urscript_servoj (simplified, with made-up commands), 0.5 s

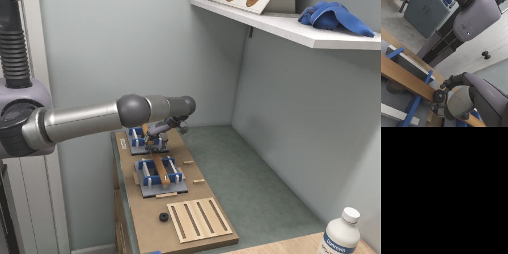R joints 106 13 60 67 148 92 58, 459 7 95, 0 1 -100, -96 28 0, 33, tips 12 17 104, 19 65 105, 5 60 105, -9 36 48. Torso joints 730. Base. Camera 236 -925 679, 31 84 -45, 95 -31 9
servoj([1.8509, 0.2219, 1.0438, 1.1764, 2.5885, 1.5980, 1.0123])
rq_move(150)
set_thumb([0.012, 0.017, 0.104])
set_index([0.019, 0.065, 0.105])
set_middle([0.005, 0.060, 0.105])
set_ring([-0.009, 0.036, 0.048])
set_torso([0.730])
set_base([0.000, 0.000, 0.0000])

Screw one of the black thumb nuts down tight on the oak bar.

servoj([1.8513, 0.2220, 1.0435, 1.1767, 2.5860, 1.5992, 1.0088])
rq_move(142)
set_thumb([0.013, 0.014, 0.105])
set_index([0.020, 0.063, 0.105])
set_middle([0.006, 0.063, 0.105])
set_ring([-0.009, 0.034, 0.055])
set_base([0.000, 0.000, 0.0005])
